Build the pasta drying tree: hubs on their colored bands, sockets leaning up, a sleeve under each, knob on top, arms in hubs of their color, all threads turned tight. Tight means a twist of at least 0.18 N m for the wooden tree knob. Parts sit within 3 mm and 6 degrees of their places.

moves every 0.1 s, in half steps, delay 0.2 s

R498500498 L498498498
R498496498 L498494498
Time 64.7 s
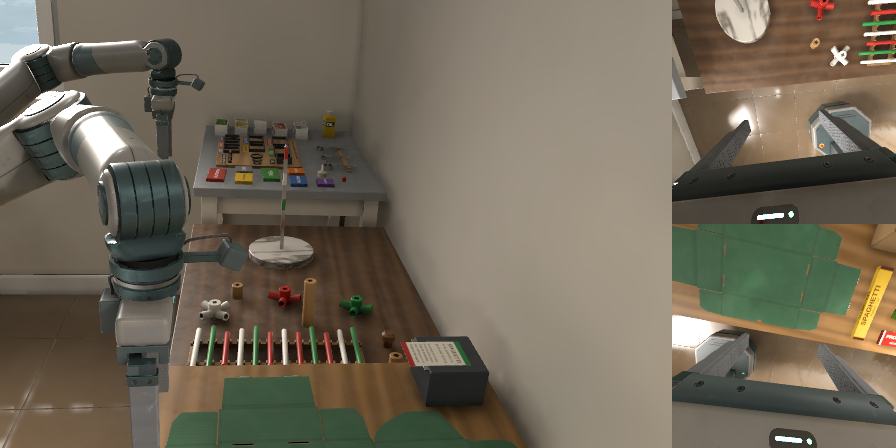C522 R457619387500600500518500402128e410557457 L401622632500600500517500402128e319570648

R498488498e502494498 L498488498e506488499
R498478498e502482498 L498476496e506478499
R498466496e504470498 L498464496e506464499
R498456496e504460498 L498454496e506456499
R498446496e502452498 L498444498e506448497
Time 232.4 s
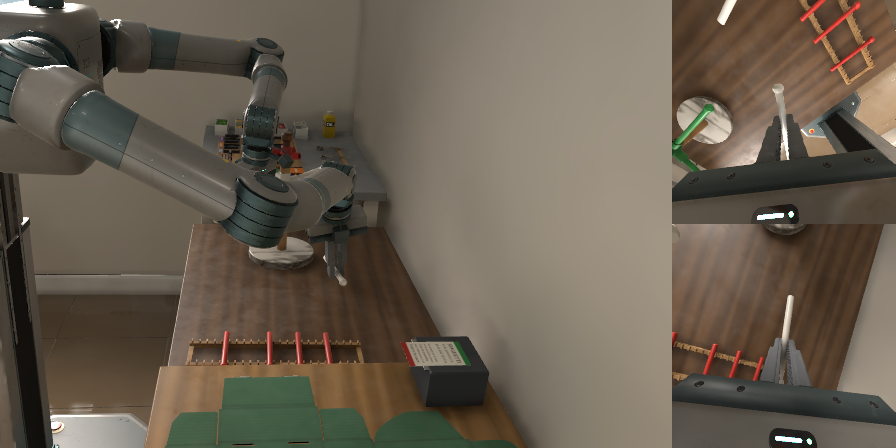C522 R511660581509595530593481531011e475585481 L456644602490599503471500404011e450556682

R473418630503472473500e520458600 L488420632502412496500e372454622
R473418630505472475500e514458601 L488420632502412498500e364458607
R475416630505472475500e510454602 L488420632502412498500e362462595
R475418630507472475500 L488420632504414498500
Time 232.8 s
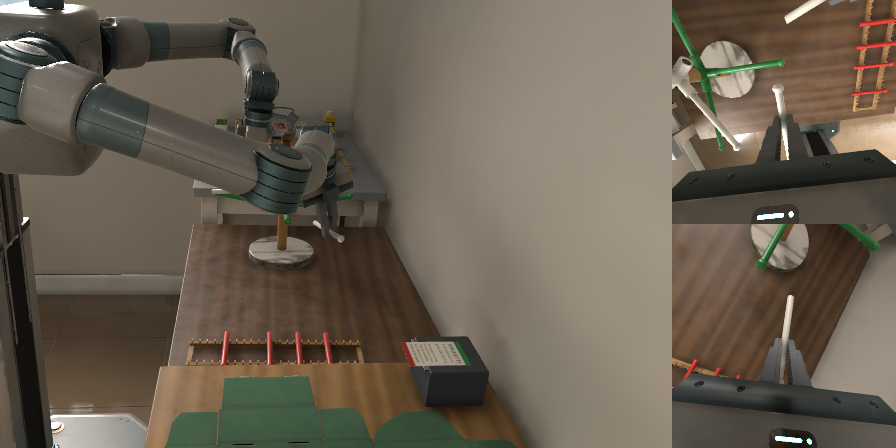C522 R506645606519592534582466547011e480577499 L455630627492600497527499404011e426547706

R474426622507476477500 L488420632504414498500
R475440610508480483500 L490420632506414497500
R473468592505486487500 L488420632506412497500
R469500578503490492500 L490420632506412497500
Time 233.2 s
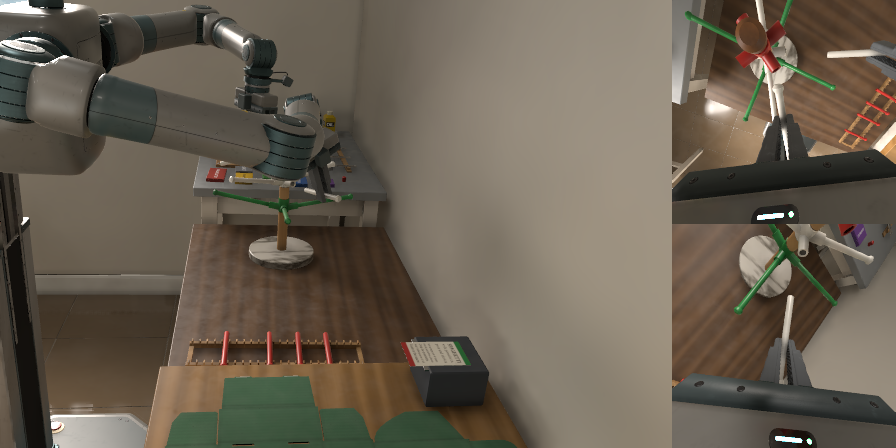C522 R502632629526588540568454557011e480571517 L453615653496600495574500433011e400543720

R471524560 L488420634506412499500
R477534541 L488424636506414499500
R485526522502500500500 L489444640506414501500
R491516507 L489476642506412501500
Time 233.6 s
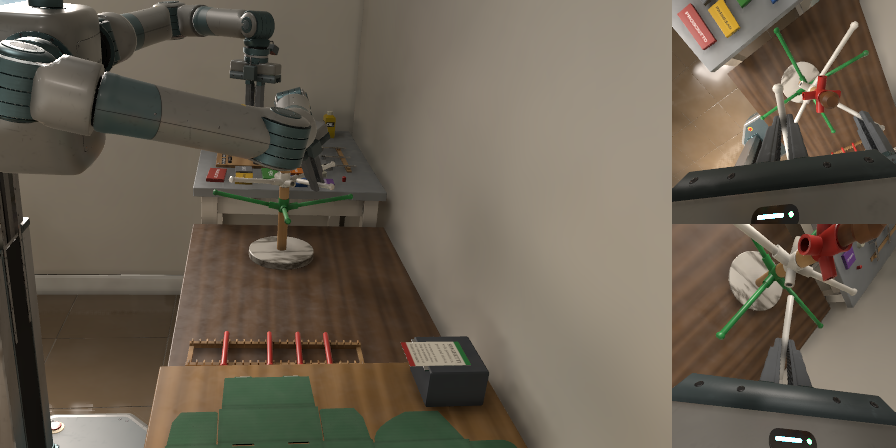C522 R497634642527587542564451560011e477573528 L451601678500600497598500483011e379543725

L489528624506416501500
L491586592508420501500
L496626553506434501500
L502640518506450501500e506516497
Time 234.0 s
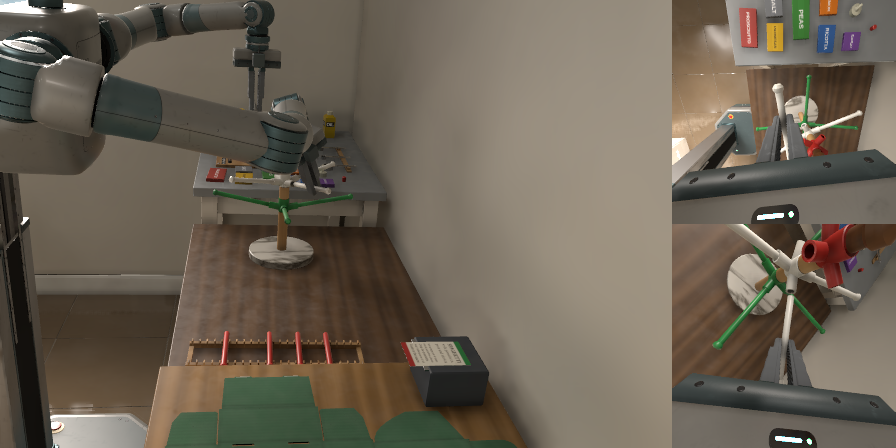C522 R496636643527586543564451559011e476574529 L449604701500600499593501536011e368546726

L509630493504468500500e524512499
L517610476502482500500e538510499
L518584470e542510499
L517558472e540508499
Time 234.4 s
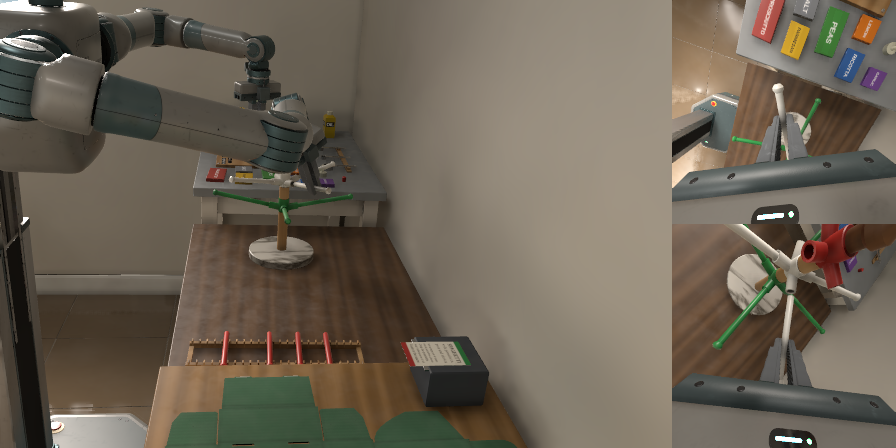C522 R496636643527586543564451559011e476574529 L451628702498600501581501559011e371549726

L511534478e530504498
L507514487e518500498
hold
hold
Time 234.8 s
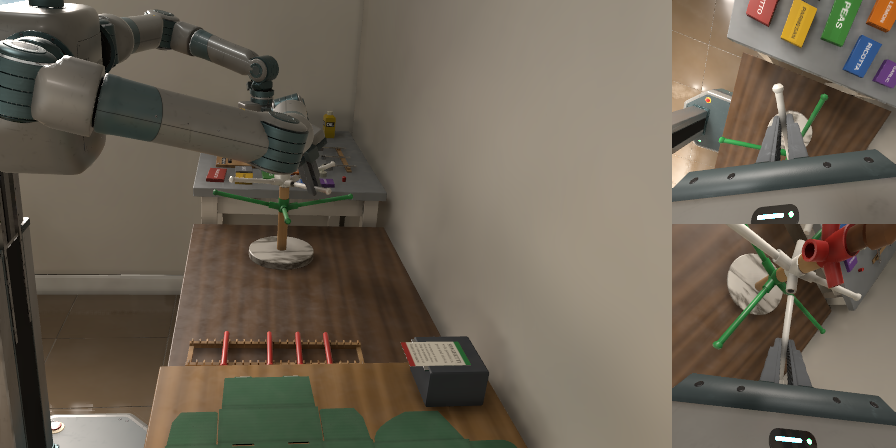C522 R496636643527586543564451559011e476574529 L454637699499600501581500559011e376550726

R498498496
hold
L498498496
R496498498 L501498492502498500500
R494500501 L503500490
R492500503 L505500487
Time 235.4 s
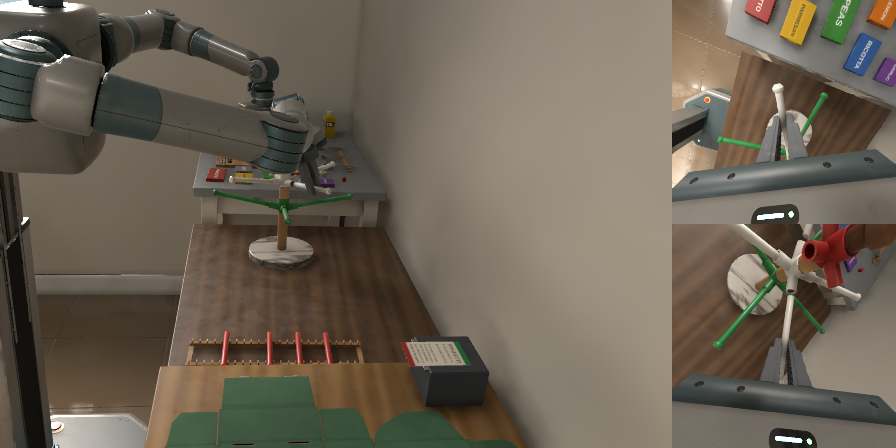C522 R496636643527586543564451559011e476574529 L454637698499600501581500559011e376550725

R491500507 L505500487
R489500509 L506500485
R486502514 L510500483
R482504518 L513502478
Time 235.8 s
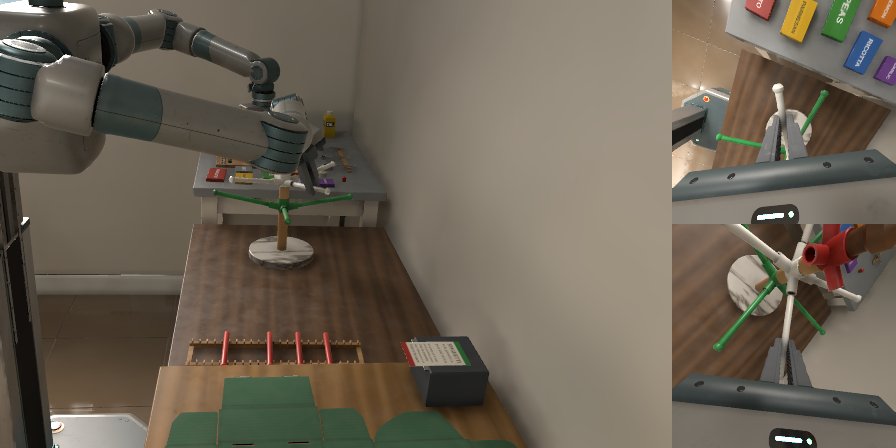C522 R495637644527586543564451559011e476574530 L455637696499600502580500560011e378550725

R480504521 L517504474
R477506527 L520506469
R477506527 L521506471
R480504521 L515504478
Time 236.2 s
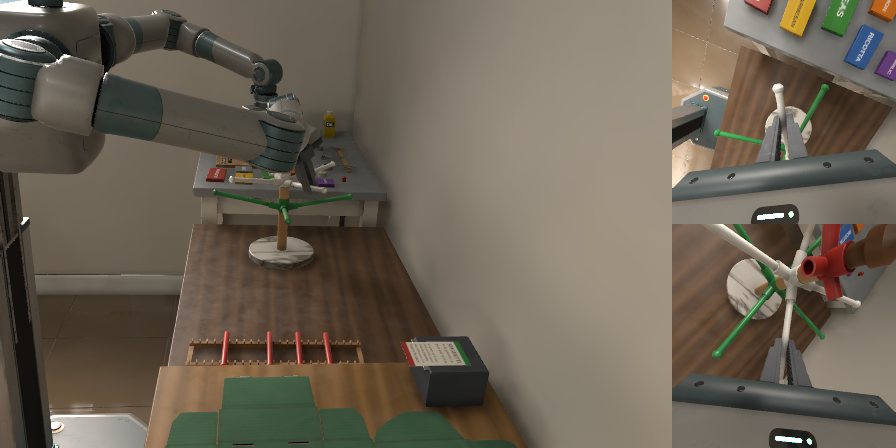C522 R493637647527586542564451559011e474575534 L457638693499600502580500560011e383550724

R487502512 L508502485
hold
hold
R488488499502498502517 L501484494498502498517
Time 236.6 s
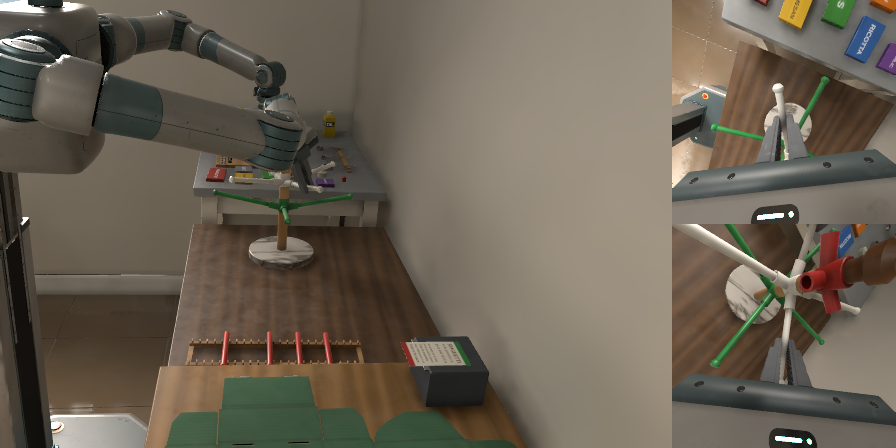C522 R491638649528587542564451559011e474575536 L459638691498600502580500560011e385550724

R488472487 L498464498
R490448465e518472470 L488436497
R503434439500502500500e526460449 L476420489
R518432419498504502500e528458434 L474418465500506500500
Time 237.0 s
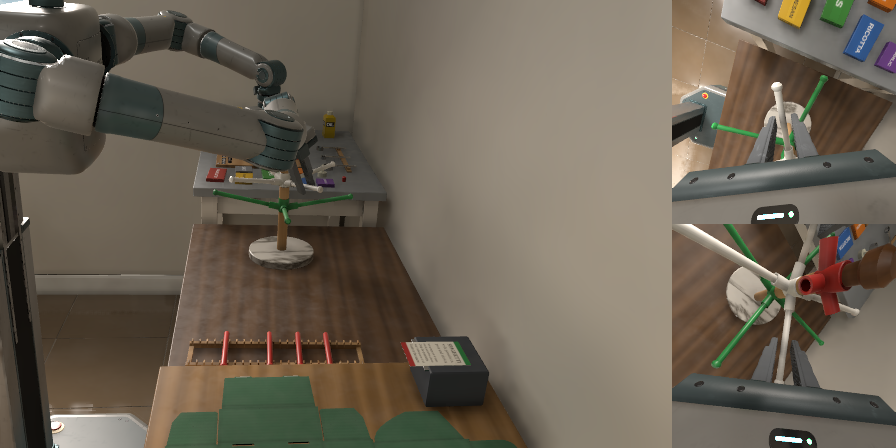C522 R490635649527586543564451559028e475573533 L459635691499600502580500559028e383549724

R537440405497508506500e527462422 L476424436500516500500
R555456391496514515500 L477428408498536500500
R566474377494520519497 L478426386498554500497e539468491
R569496373494524521500 L481432373496572500500
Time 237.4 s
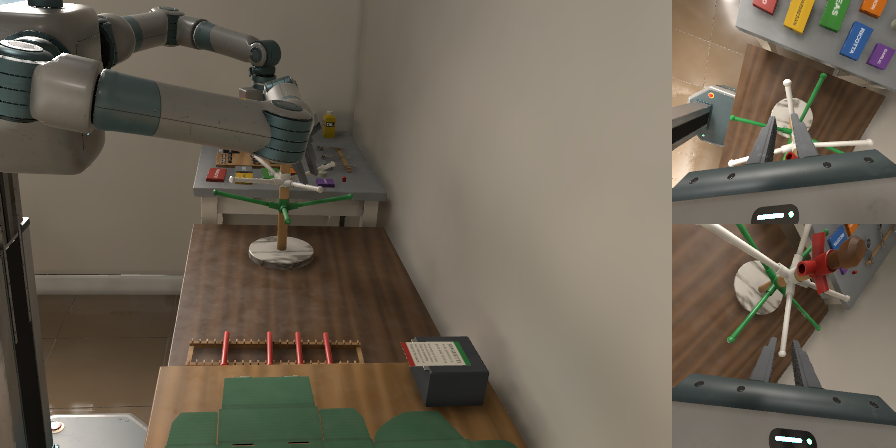C522 R494624634526587541567453558028e480566519 L455621684500600502584499554028e382546724

R567520371494524521500 L484444367496584500500
R564544375497526523500 L489464362494590501500
R560564382497526523500 L495484362494592501500
R559576386497524523500 L504504363494592503500
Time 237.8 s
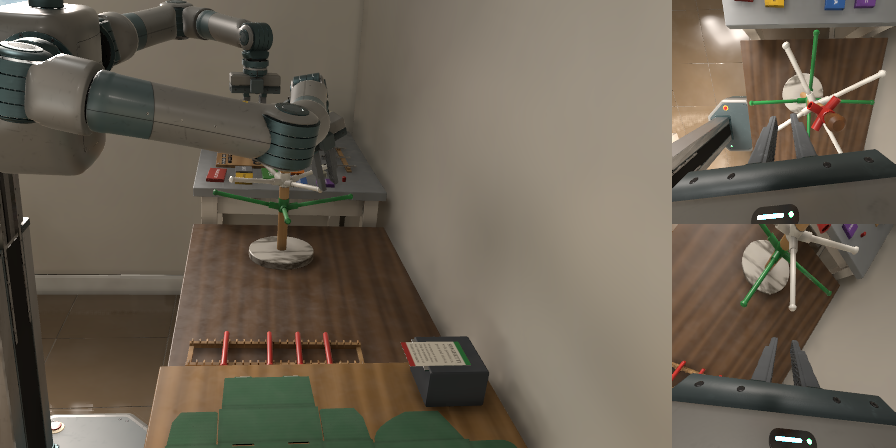C522 R507624611520592535580464548025e482567501 L452609661501600500599499511025e394540721

R557580390499524522500e489538439 L510520364494592503500e628490442
R557580390501524522500 L516538367494592503500e631502432
R557580390501524522500 L519550373494592503500e629512420
R555580391500524520500 L524560378495590505500
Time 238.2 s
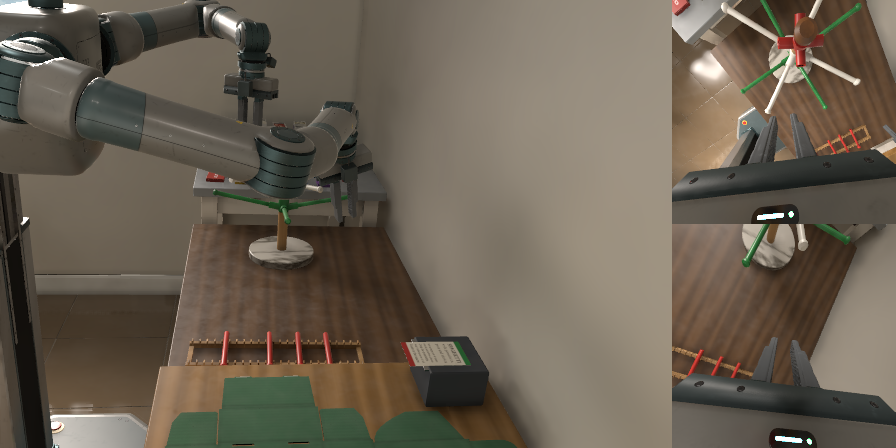C522 R518639591511594531591478535025e480574488 L453611636498600497589500454025e417538711

R557578392502524520500 L526566384495590505500
R557578392504522520500 L527570386497590504500
R556576395504520520500 L527570386496590502500
R552572401504518516500 L527570388496590502500e597544384
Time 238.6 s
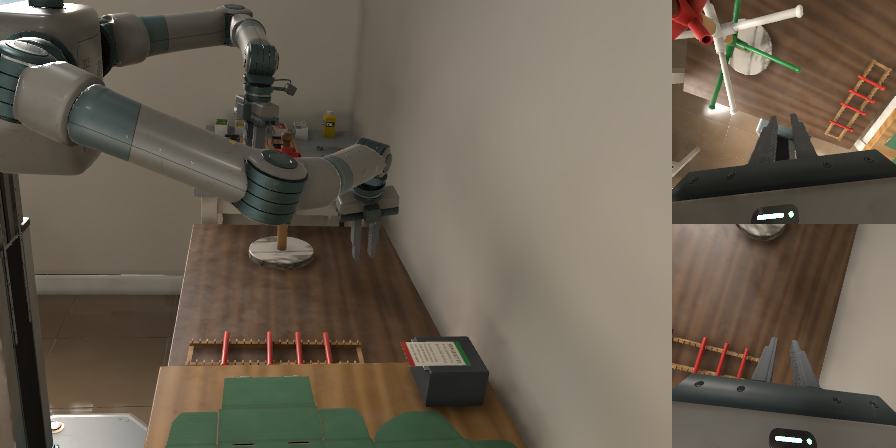C522 R529654571503595531597491520025e476582481 L458622614493600497549501413025e439543694

R546564412503512510500e492522503 L527568388498592504500e588542379
R534546433502508504500e495516505 L527568390498592504500e581542371
R523530455 L527568390500592504500
R510514479 L529570392500590502500
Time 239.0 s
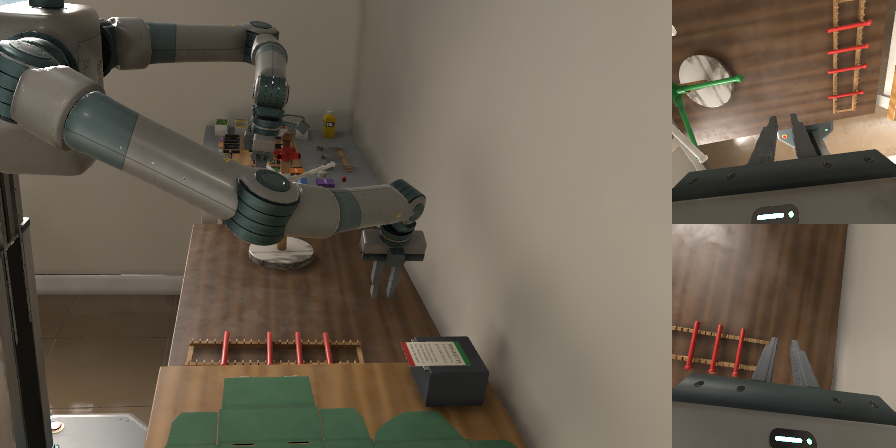C522 R539667553496594534599500511025e474587479 L463635594489599501492500400025e456551671

R503504492 L531568391500590502500
L529570394500590502500
L531570391502592502500e531540353
L533570389502592500500
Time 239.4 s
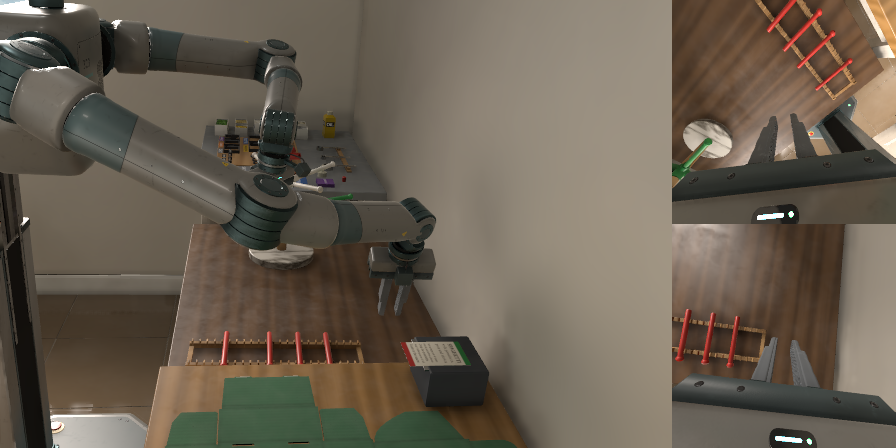C522 R541670549497594535600500509025e474588479 L468649573489599509439500421025e466560646

L533570389502588500500
L533570393502574500500
L530572402502558500500
L525578422502538498500
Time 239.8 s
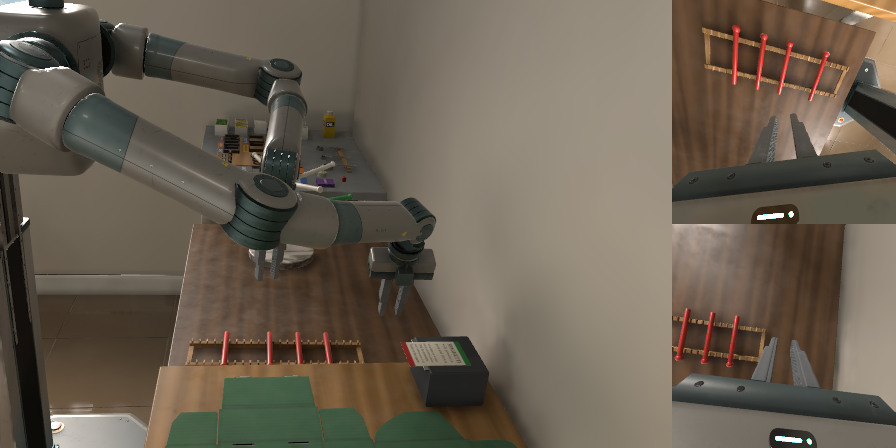C522 R541670549497594534600500509025e474588479 L474662553494599515406499467025e468568619

L518584447500522496500e480554422
L509574473500510496500
L505556491
L500530500498500498500
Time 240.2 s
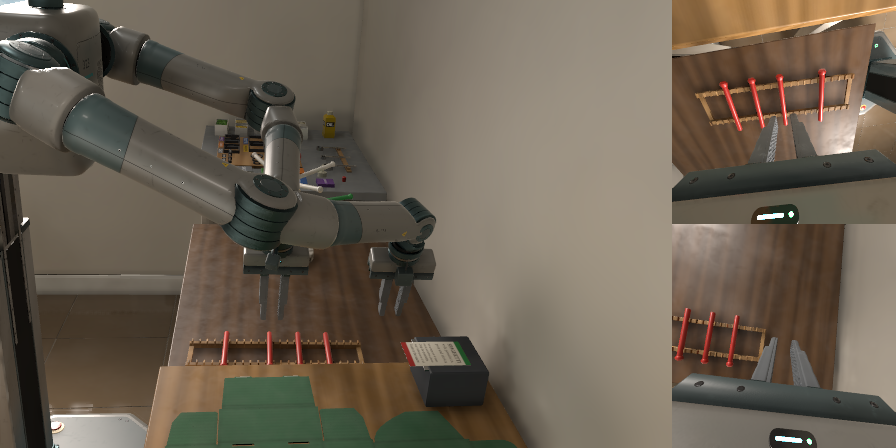C522 R541670549497594534600500509025e474588479 L478677538497598518401499490025e465577603

hold
hold
L498498502
hold
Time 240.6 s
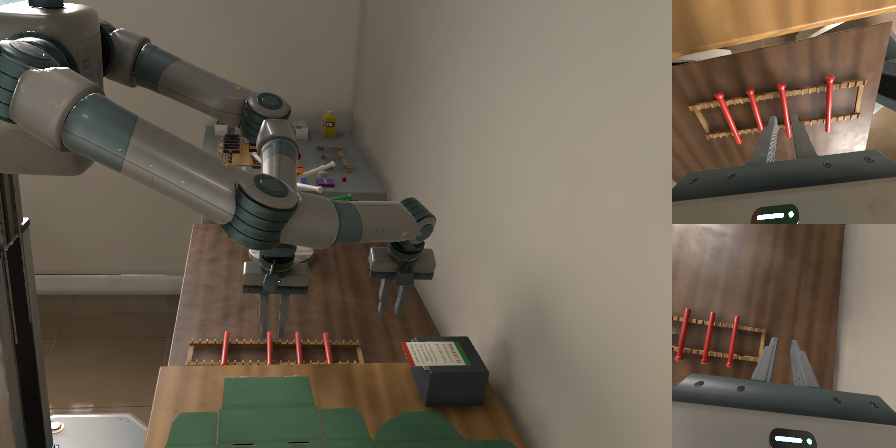C522 R541670549497594534600500509025e474588479 L479683538498598518400500491025e464580602

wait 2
L498498504
hold
L498498504
hold
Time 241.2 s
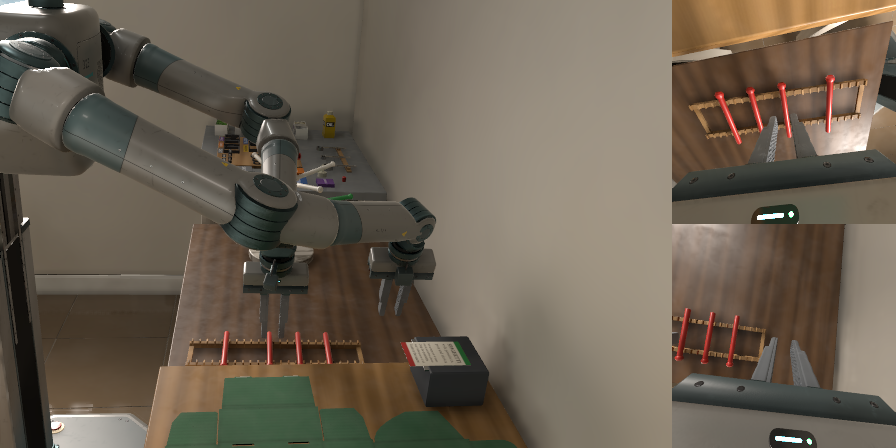C522 R541670549497594534600500509025e474588479 L479683538498598517400500490025e464580602

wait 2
L496516500
L494534497
L492554497
L494560497
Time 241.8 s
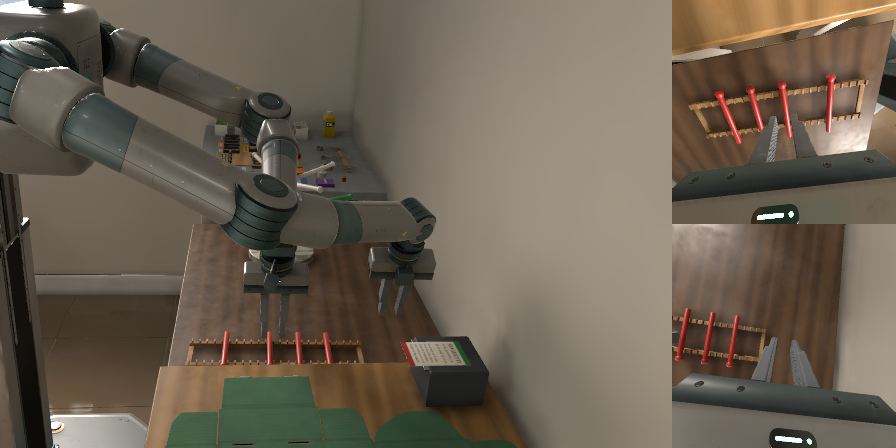C522 R541670549497594534600500509025e474588479 L479684538498598517400500490025e463582602

L496552500
L496534500
L496516500
L498504500500502498475
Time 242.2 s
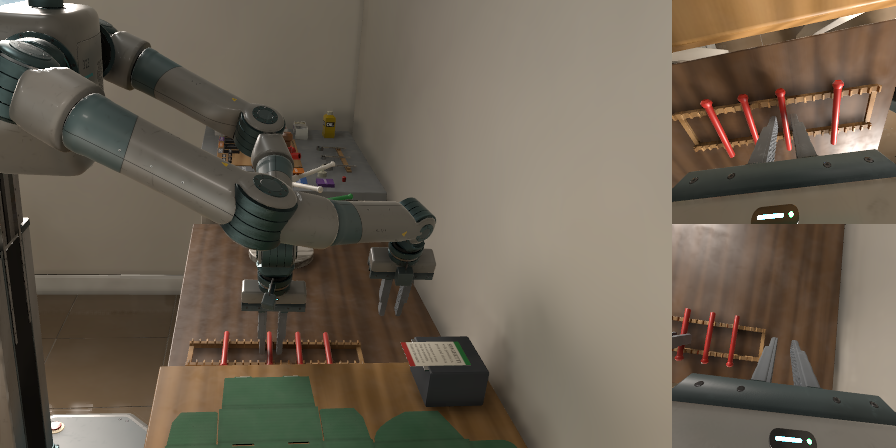C522 R541670549497594534600500509025e474588479 L478695538498598518400500490025e460589599

hold
hold
hold
hold
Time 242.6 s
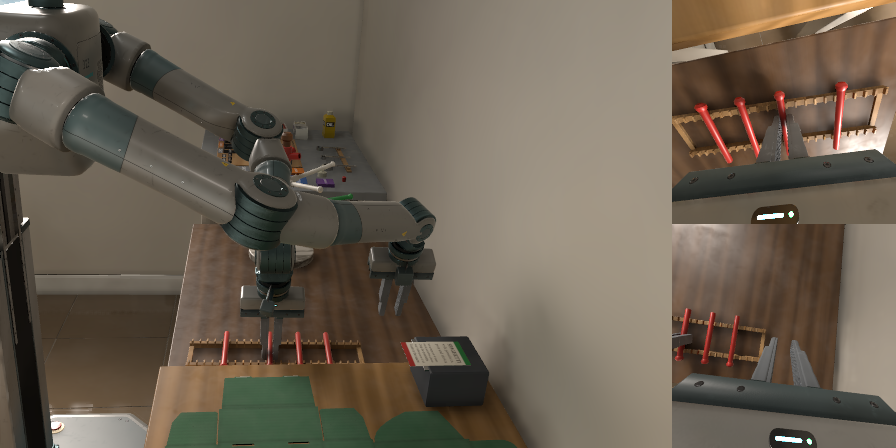C522 R541670549497594534600500509025e474588479 L478696537499598518400500491011e460589599

L498498502
L498496502
L498478502
L498458504e513470508
L495432513e521452524
R494496501 L489416527e525442543
R478498499 L482412555500506502500e527440571
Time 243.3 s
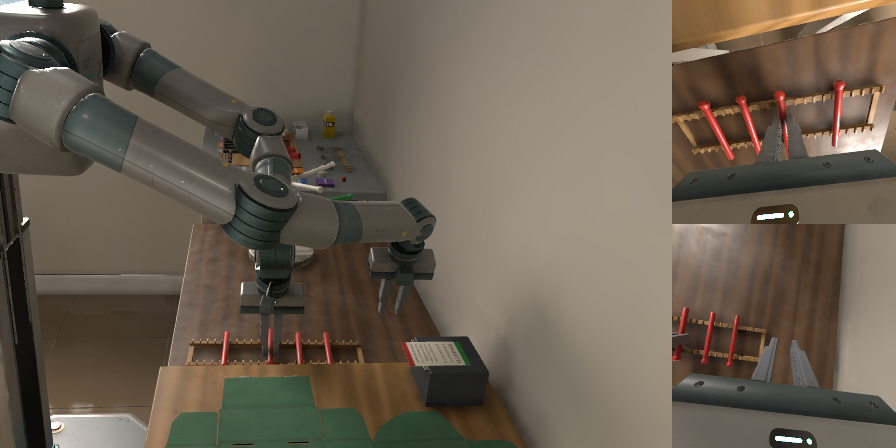C522 R541670549497594534600500509025e474588479 L478692538499598517400501491011e462585601

R457500495 L476418582498514502500e526438596
R422504487 L472418604498528502500e522428614
R393506481 L468416619496540502500
R366508476 L465414627496552502500
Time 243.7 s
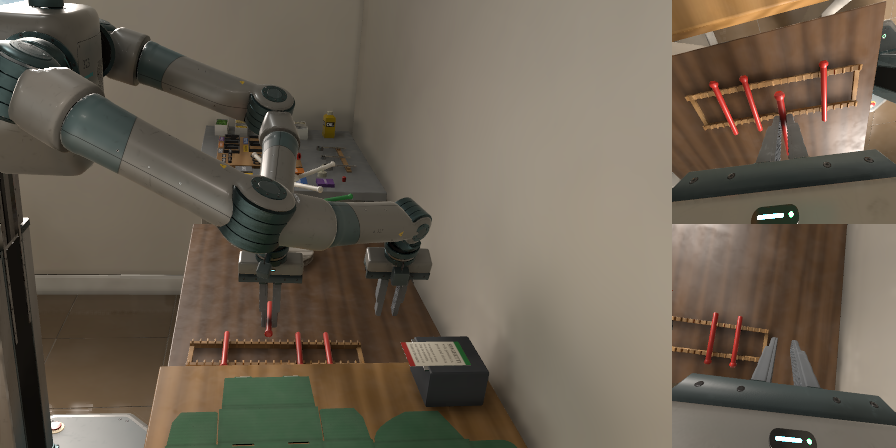C522 R537670548497594534600500509025e472589472 L475676548500599516400501497011e468572617

R356508473 L463412629496558502500
R358510475 L463412629496562502500e480416637
R370512477 L463412629497562504500e469410641
R397524484 L463414629497564504500e453412645
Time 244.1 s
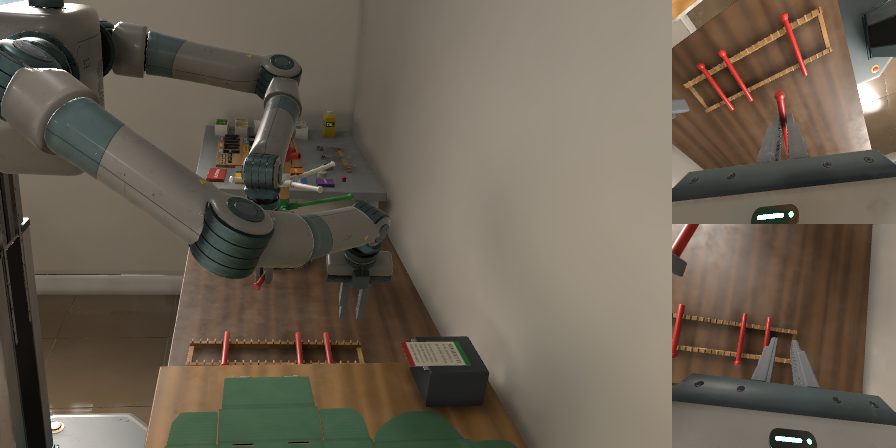C522 R513672543498594534600499509025e462592452 L470661571505599512404501529011e467557644

R426538487e475516475 L463414629497564504500e437416645
R457546493 L463414629497564504500e423416644
R479542496 L463412627497562506500e407420644
R492528501 L461414628499562506500e392428640
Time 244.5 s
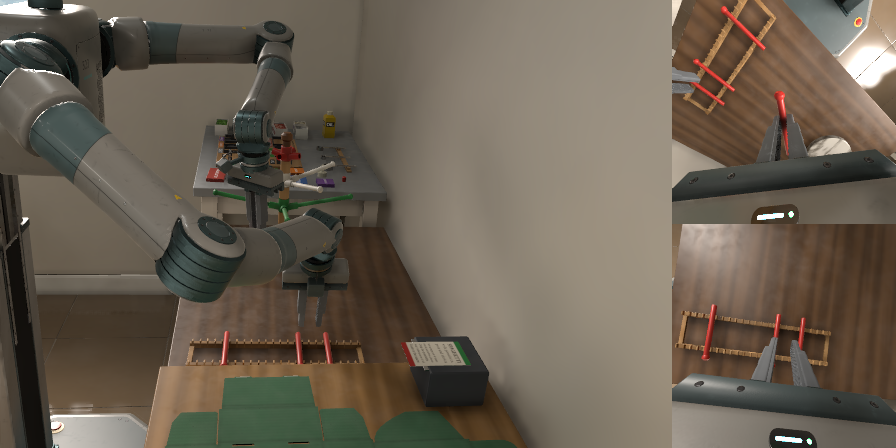C522 R496677540497594534600499509025e457594445 L463645594507599507424501564011e456540670

R496512500 L461414628499562506500e375438636
L461414628499564506500e361446630
L461416630499564506500e347460621
R498498500 L462420632499564506500
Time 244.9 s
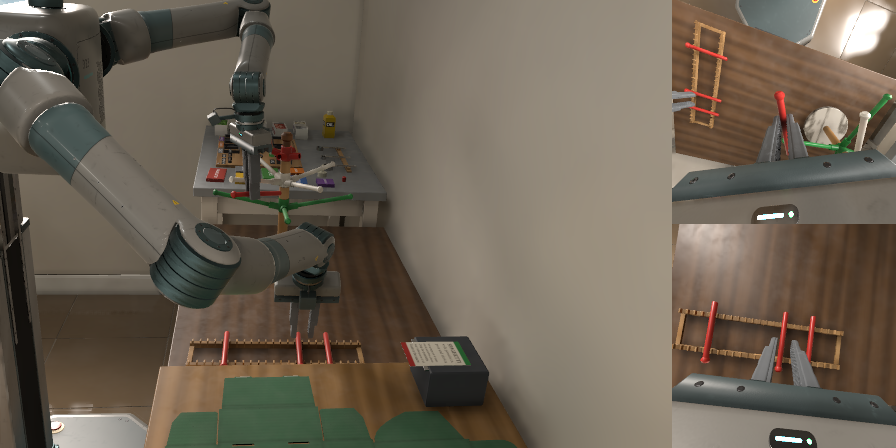C522 R495682540497594534600500509025e456596446 L457629618506600503454501589011e434528696

L460428636501562506500
L459440642501562508500
L457452646503562508500
L455464648503562508500e348548557
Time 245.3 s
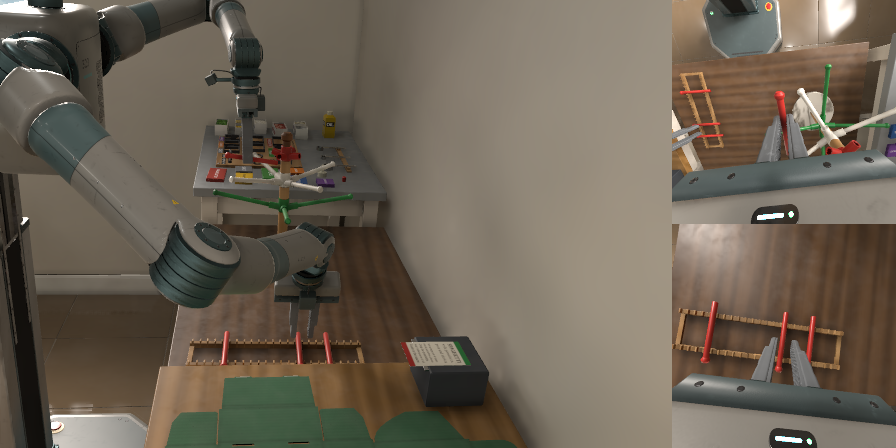C522 R495682540497594534600500509025e456596446 L450615642504600500493501600011e403527716

L455474648503556506500e358554541
L462486636502544504500
L472502616502530504500
L492526584504518503500
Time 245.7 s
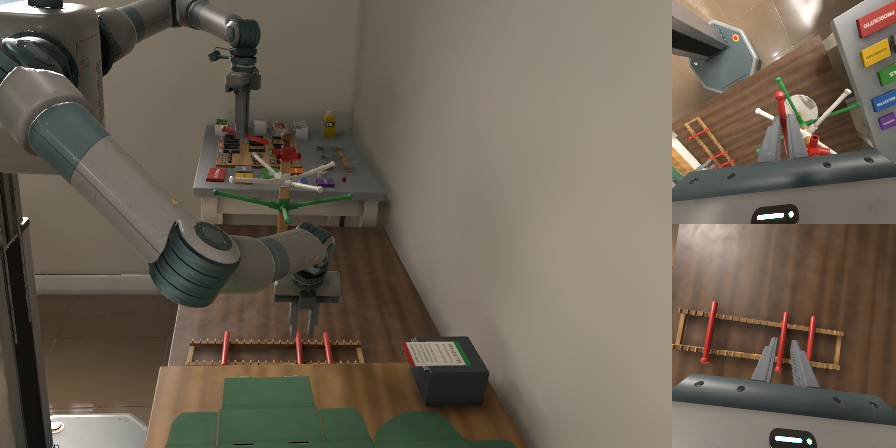C522 R495682540497594534600500509025e456596446 L443608669500600499529501596011e375538725

L513546555
L523550523502504502500
L523540505502502500500
L514522496
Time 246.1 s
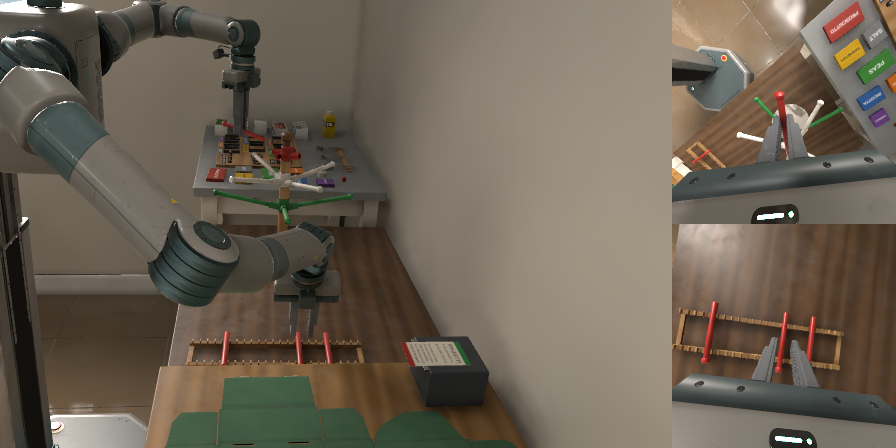C522 R494682540497594534600500509025e456596446 L442614683498600500540501592011e371542726

hold
hold
L498498498
hold
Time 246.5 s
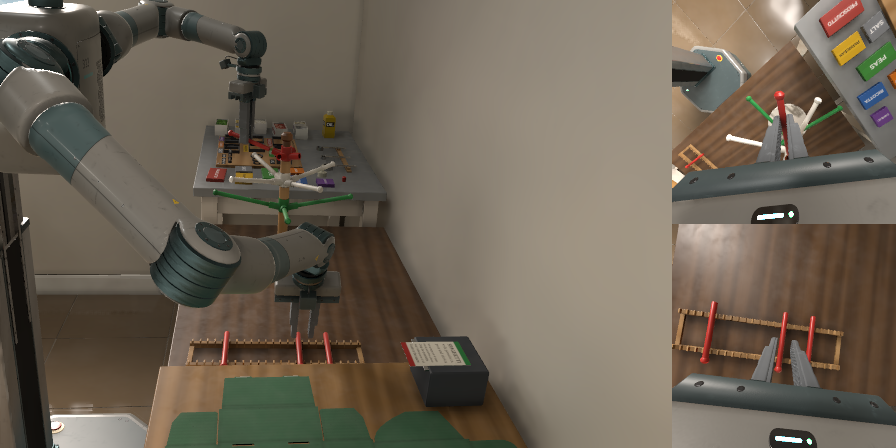C522 R495682540497594534600500509025e456596446 L445618683498600501540500592011e373542726

hold
hold
R500498496 L498498496
L497498494
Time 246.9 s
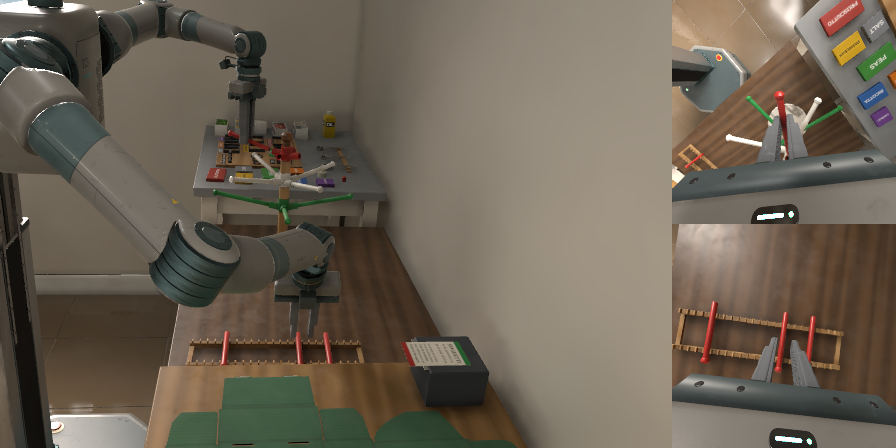C522 R495682540497594534600500509025e456596446 L445618683498600501540500592011e373542726

R500500496
L500496496
hold
R498498498
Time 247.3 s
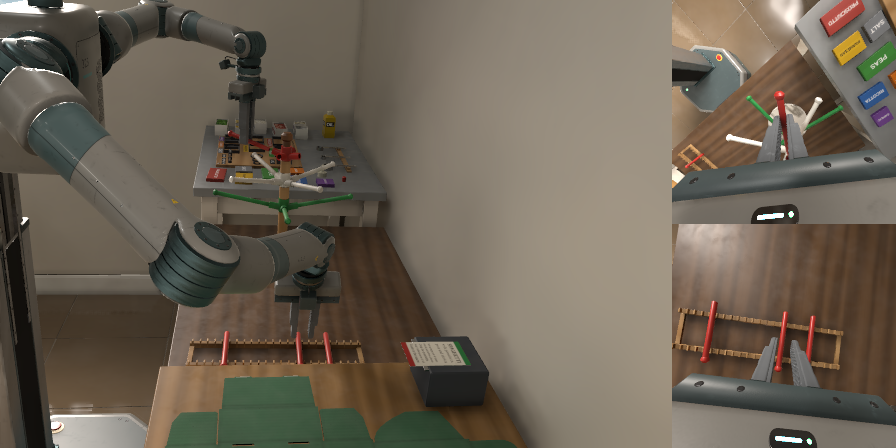C522 R495682540497594534600500509025e456596446 L445618683498600501540500592011e373542726

hold
R498506496
R495522495
R493542495
R493558495
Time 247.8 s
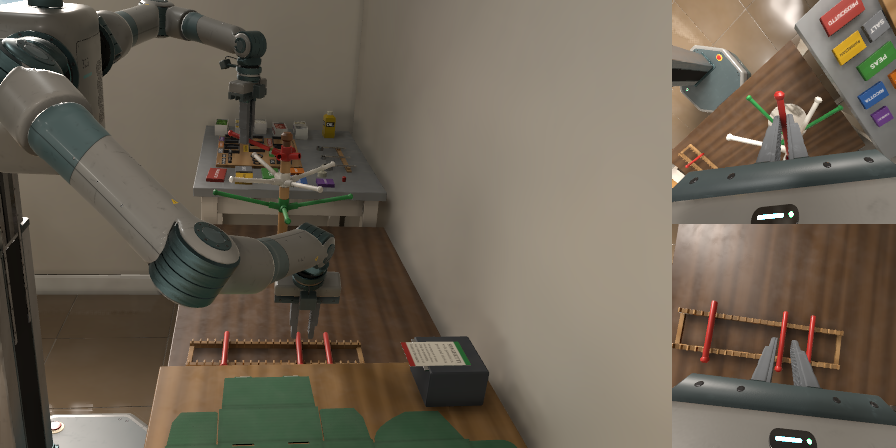C522 R495683540497594534600500509025e456597446 L445618683498600501540500592011e373542726

R495558495
R498546496
R498528496
R500512498
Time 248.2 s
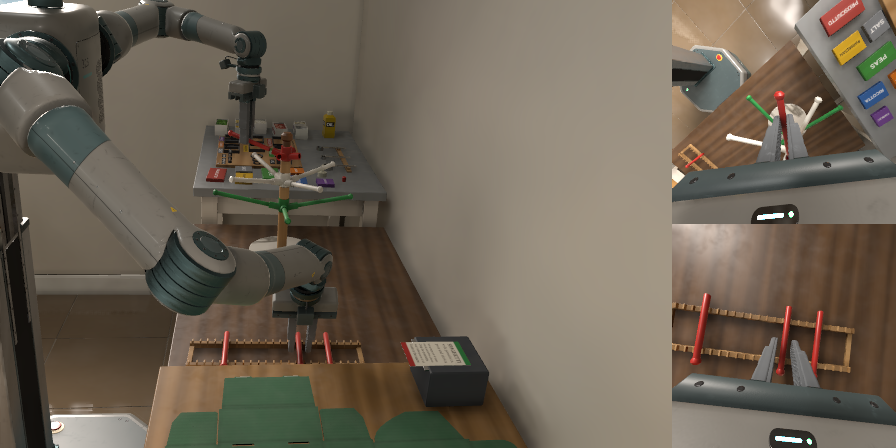C522 R494693539497594534600500509025e454602448 L445618683498600501540500592011e373542726

R500502498500500500475
hold
hold
hold
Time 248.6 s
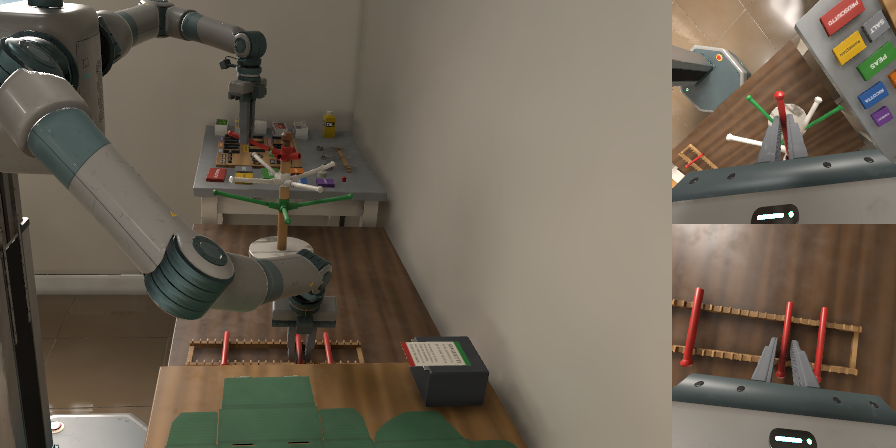C522 R494696539497594534600500509011e454603448 L445618683498600501540500592011e373542726

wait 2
R498490500
R498472500
R498448504
R501422512
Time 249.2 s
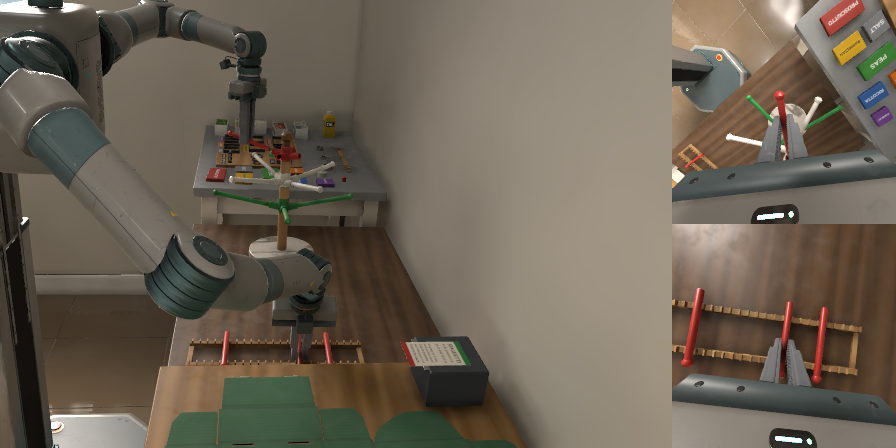C522 R494694539497594534600500509011e454602448 L445618683498600501540500592011e373542726

R504410532500496498500
R507406558498492496500
R510406583497486494500e555462558
R514402599497476488500
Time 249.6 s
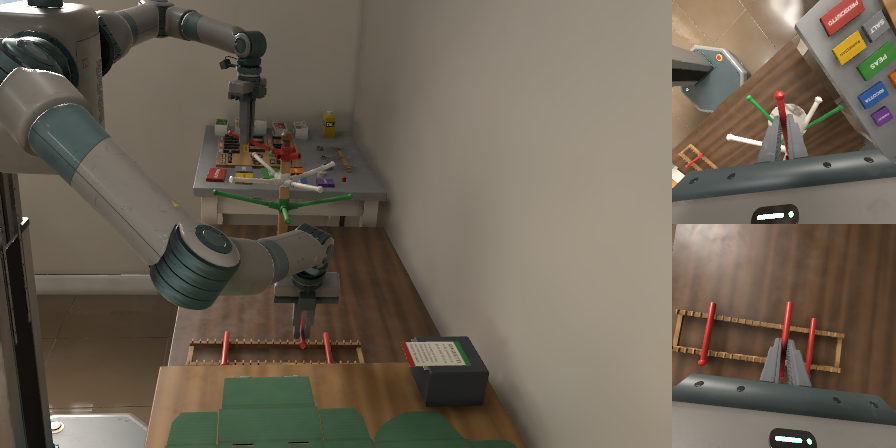C522 R495679545497594534599499511011e458596449 L445618683498600501540500592011e373542726

R515400609496468484500 L498498498
R516398613498464482500
R516398615500462482500
R516396615500462480500
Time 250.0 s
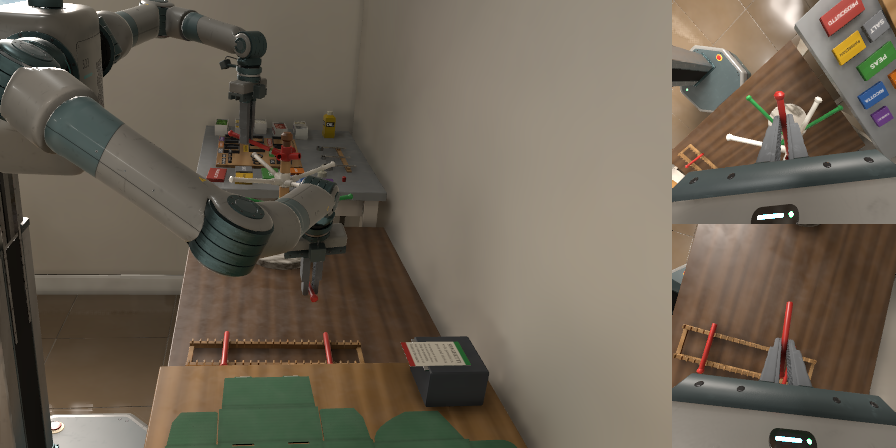C522 R498661564500595531595491529011e469588464 L445618683498600501540500592011e373542726

R516396615502462480500
R516396615504462479500
R516396615506460481500e532438601
R516396615506460481500
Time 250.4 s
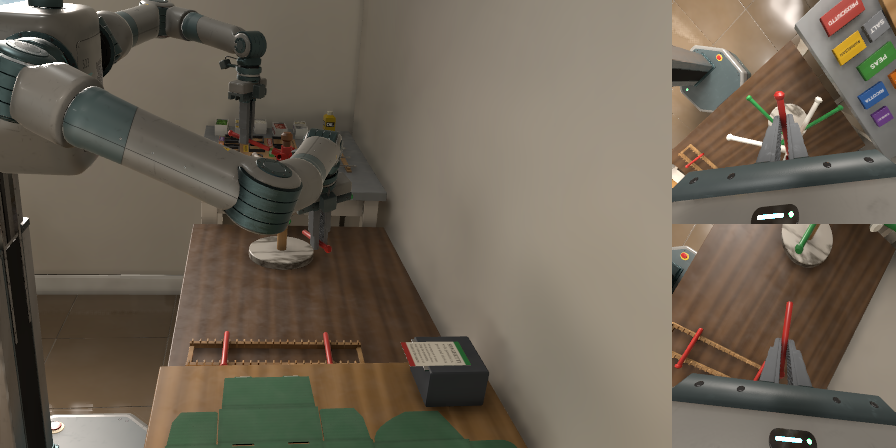C522 R501643586504595532584480551011e478579482 L445618683498600501540500592011e373542725

R514396615508460481500
R514396617510460481500
R515400621512460480500
R516410629512460480500
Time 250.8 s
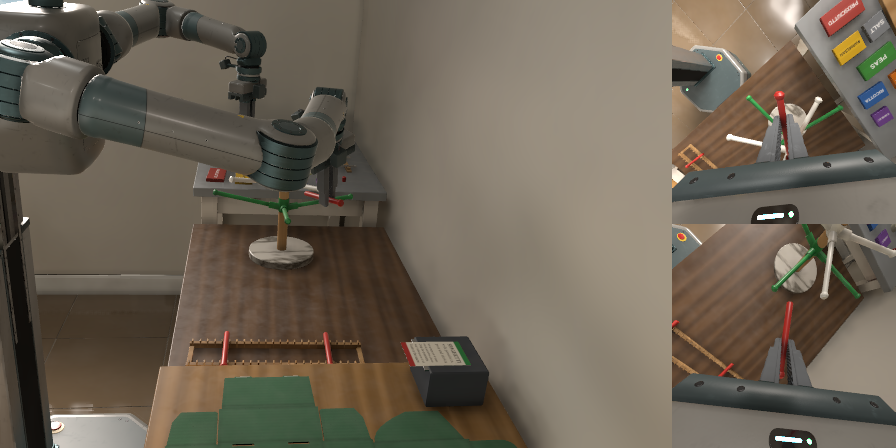C522 R505624608505593537565469570011e482567500 L445618683498600501540500592011e373542726

R516426635514460482500
R517444643514460484500
R515466639514464486500e472484632
R509488628511474489500e463492627
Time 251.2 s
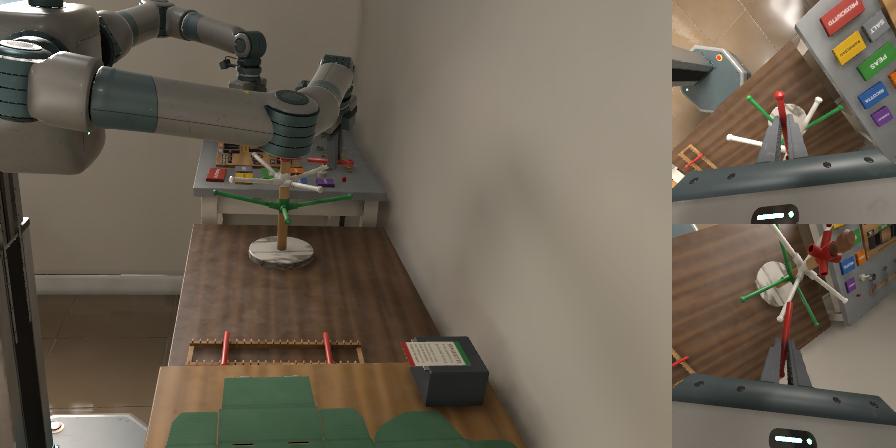C522 R508610633504589545541458581011e481561521 L445618683498600501540500592011e373542725

R499512605509484491500e463504607
R483534579505490495500e466518583 Le502506502
R472546552
R471546528502500498500
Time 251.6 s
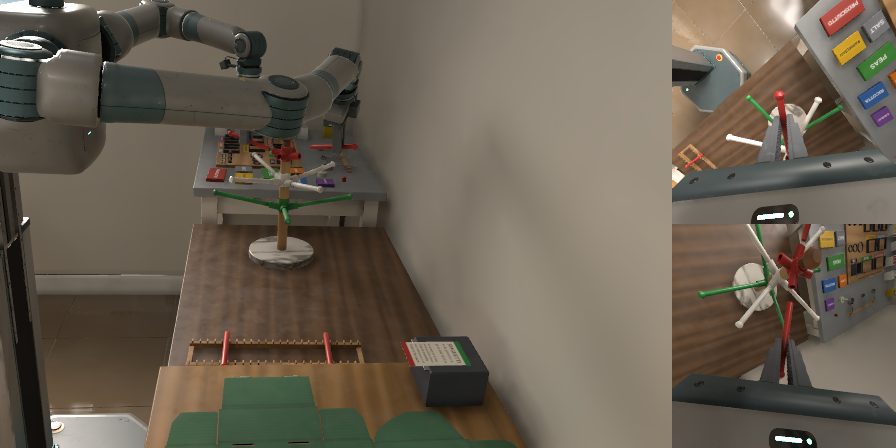C522 R509611654502587550527452583011e474560541 L445618683498600501540500592011e373542726

R477532513
R486516504
hold
hold
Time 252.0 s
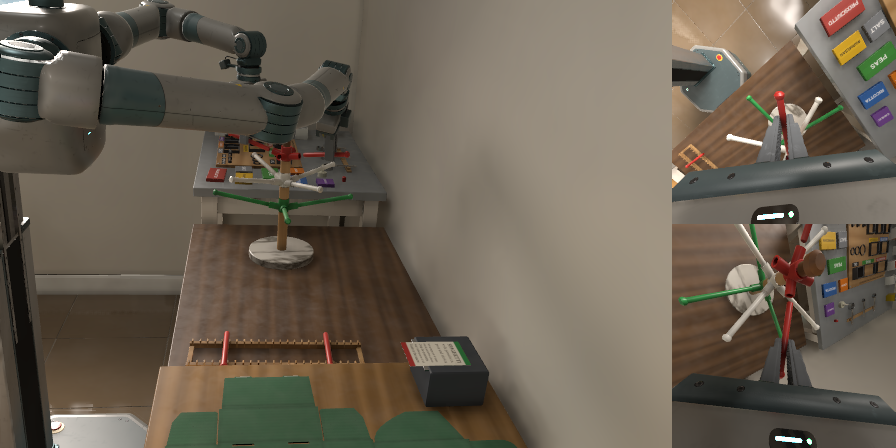C522 R505618658503586550526451583011e473564544 L445618683498600501540500592011e373542726

R498498496
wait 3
R497496494
hold
hold
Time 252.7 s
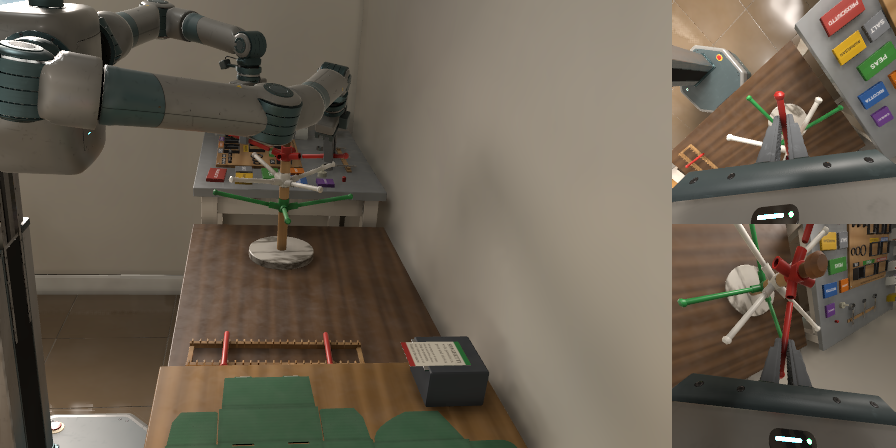C522 R504618658503586550526451583011e473564544 L445618683498600501540500592011e373543726

hold
R498498496500498500500 L502500496500500498500
R496500497 L505500493
R490500499500498500500 L509500491
R486500502 L511500491
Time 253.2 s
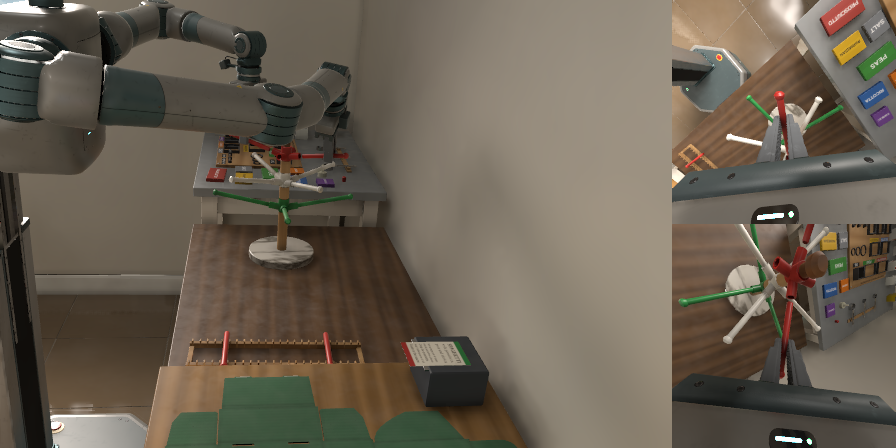C522 R504618658502587550526451583011e473565544 L446618683499600501540500592011e374542726

R484500502 L511500493
R482502504 L513500492
R477502507 L519502490
R471502510 L524504485
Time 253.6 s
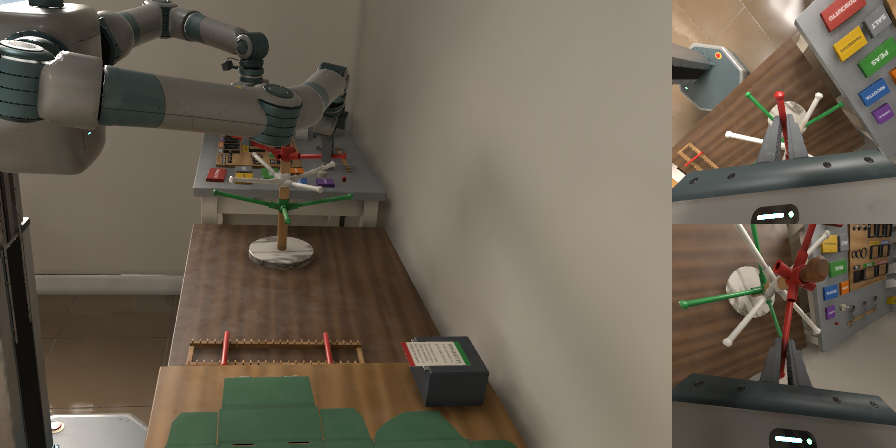C522 R502618659502587550525451583011e472565544 L448619682499600501540500592011e377541725

R463508511 L528504484
R463508511 L530506484
R467506510 L526504485
R475506507 L519502490
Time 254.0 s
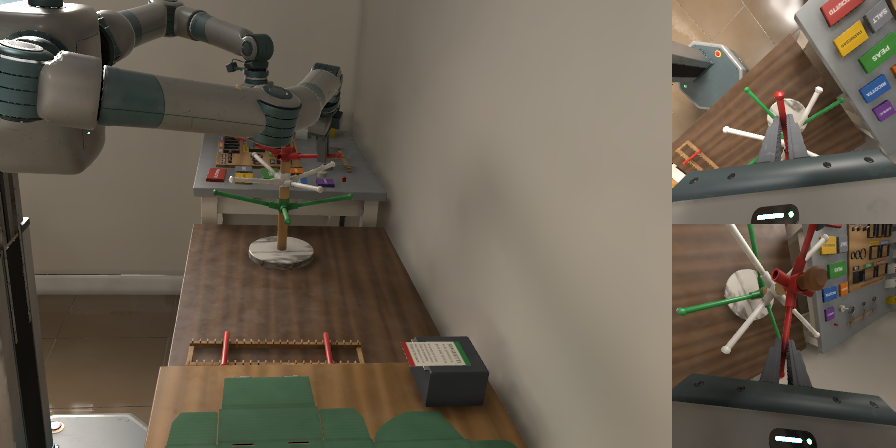C522 R499619660503586550526451583011e472566545 L452620680498600501540500592011e382540724

R480504504 L511500493
hold
hold
R491488491500496502517 L503484496498500496517
